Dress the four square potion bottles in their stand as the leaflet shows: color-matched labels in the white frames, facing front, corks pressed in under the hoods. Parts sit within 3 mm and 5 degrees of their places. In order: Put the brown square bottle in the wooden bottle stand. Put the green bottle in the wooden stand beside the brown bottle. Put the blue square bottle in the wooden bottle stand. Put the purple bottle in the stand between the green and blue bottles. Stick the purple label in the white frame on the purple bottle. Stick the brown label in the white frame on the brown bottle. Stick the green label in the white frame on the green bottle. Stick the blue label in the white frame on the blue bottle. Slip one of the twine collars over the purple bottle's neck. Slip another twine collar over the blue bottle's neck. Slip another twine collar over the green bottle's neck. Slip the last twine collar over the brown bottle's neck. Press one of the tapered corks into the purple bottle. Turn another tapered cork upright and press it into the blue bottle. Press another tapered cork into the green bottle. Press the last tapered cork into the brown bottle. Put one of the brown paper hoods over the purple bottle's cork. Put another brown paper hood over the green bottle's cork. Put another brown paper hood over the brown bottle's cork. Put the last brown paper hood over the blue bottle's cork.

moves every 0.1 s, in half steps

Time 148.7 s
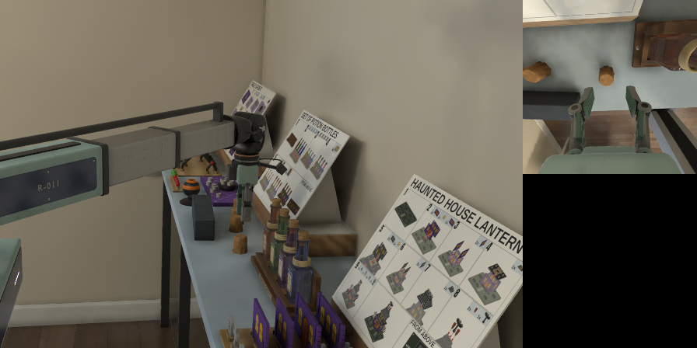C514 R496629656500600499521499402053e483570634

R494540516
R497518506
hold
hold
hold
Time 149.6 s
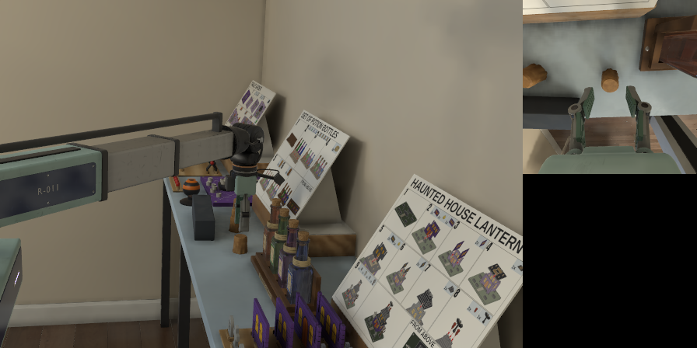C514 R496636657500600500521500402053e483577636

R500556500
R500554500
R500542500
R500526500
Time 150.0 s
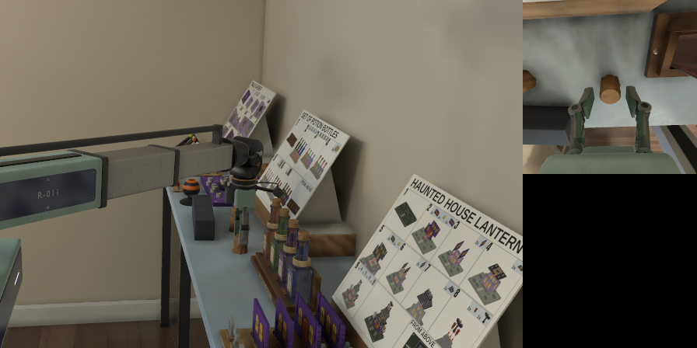C514 R496644657500600500521500402053e483585636

R500514500
hold
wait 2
R499500499500500500480
hold
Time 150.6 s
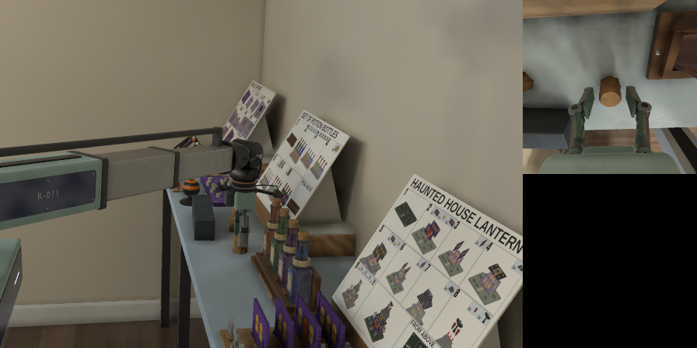C514 R496645657500600500521500402053e483586636

hold
R500500500
hold
hold
R501498499
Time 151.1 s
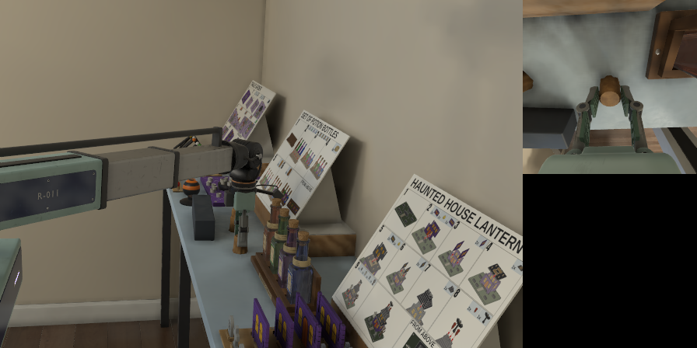C514 R495645657500600500521500402036e483586636

R501482496
R504460487
R509426460
R515400430500500503500
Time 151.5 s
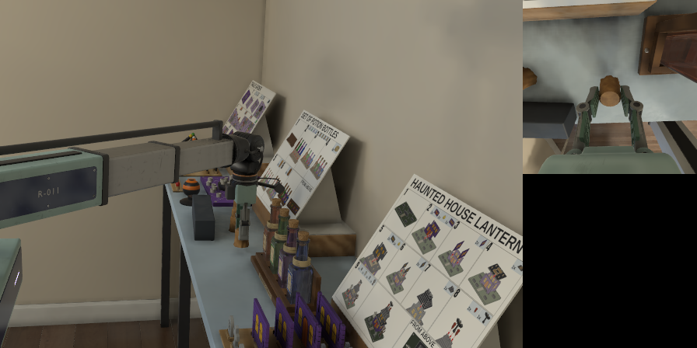C514 R496638654500600500521500402036e483582634

R521386398500500506500
R526386378499500507500
R531392367497500506500
R535396362497500506500
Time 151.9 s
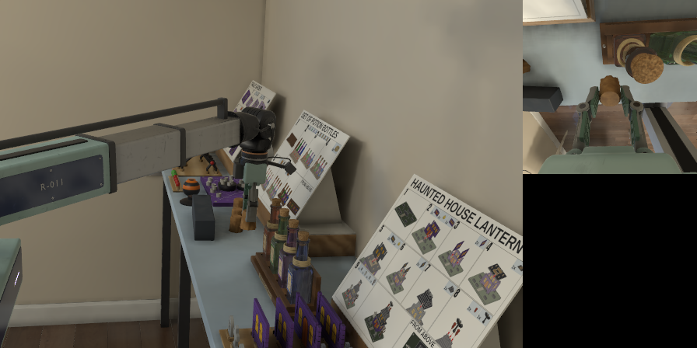C514 R501619634496600500521500402036e487565617

R539398363
R548402363499500504500
R559406365499500501500
R572414369499500499500
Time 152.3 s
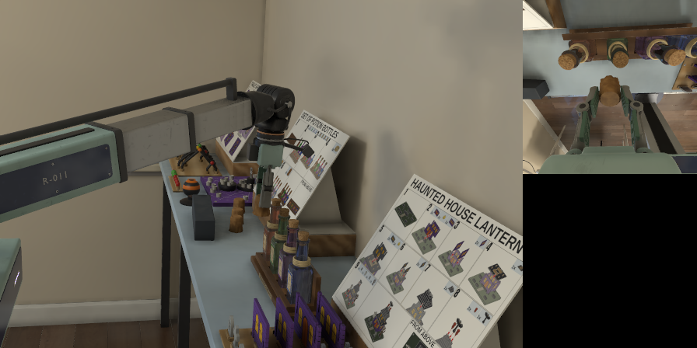C514 R509603611494600500521501402036e494551596

R584432379500500494500
R591452393500500492500
R576484421500500492500
R554510449
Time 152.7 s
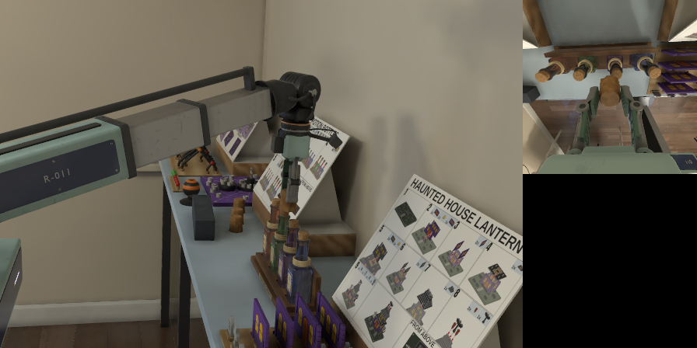C514 R523595595498600500521500402036e504543580

R527518476
R511514491500500497500
hold
hold
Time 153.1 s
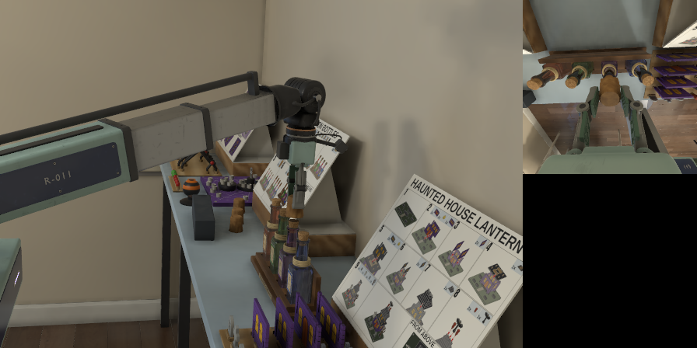C514 R525598593500600500521500402036e507545577

hold
R500504500
R499510501
R499520501
R499528501
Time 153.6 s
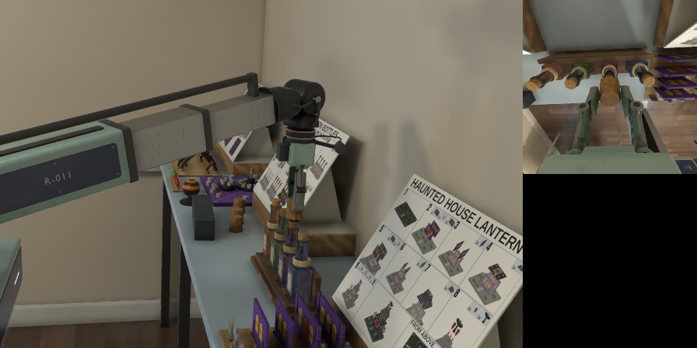C514 R525599593500600500521500402036e506546577

R500534500
R500538500
R500546500
R499552501
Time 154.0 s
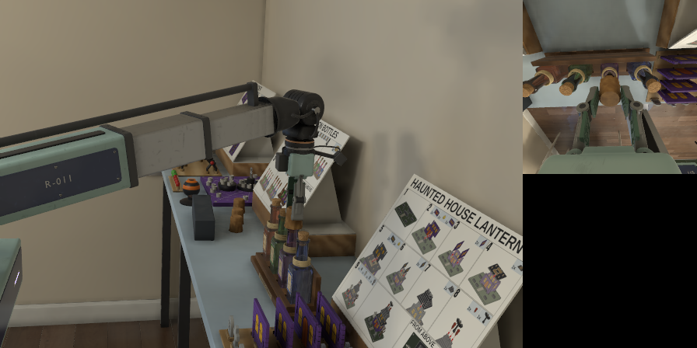C514 R525605593500600500521500402036e506552577

R499542501
R499530501
R500514500
hold
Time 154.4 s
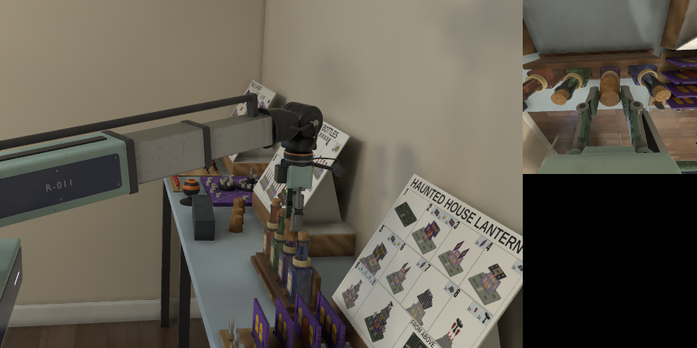C514 R525611593500600500521500402036e506557577

hold
R500500500500500500517
hold
hold
hold
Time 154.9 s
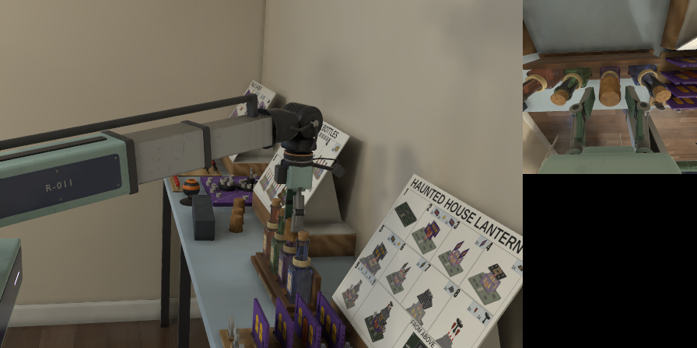C514 R525611593500600500521500402053e506557577

hold
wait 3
R500482500
R500462503
R496434513500498500500
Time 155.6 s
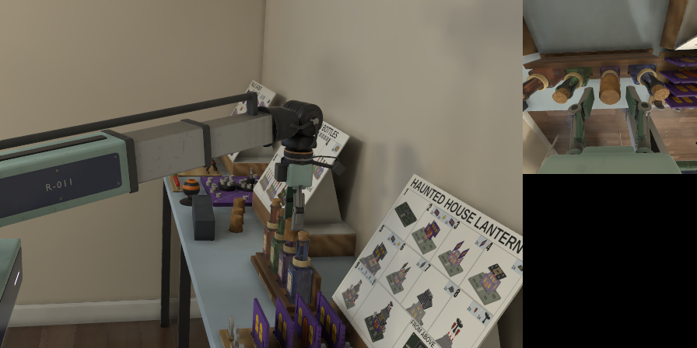C514 R525609593500600500521500402054e506555577

R492420530500496500500
R478432569500490500500
R466456607500484500500
R455484640500480500500
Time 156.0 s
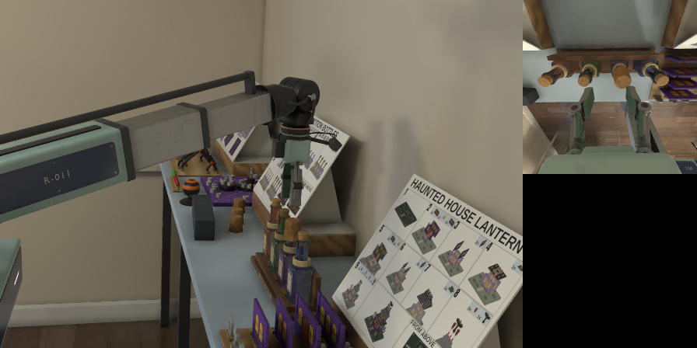C514 R522598602500600500526500403054e504545586

R452502656501478499500
R449516661501478499500
R449524661501476499500
R449532661500476500500
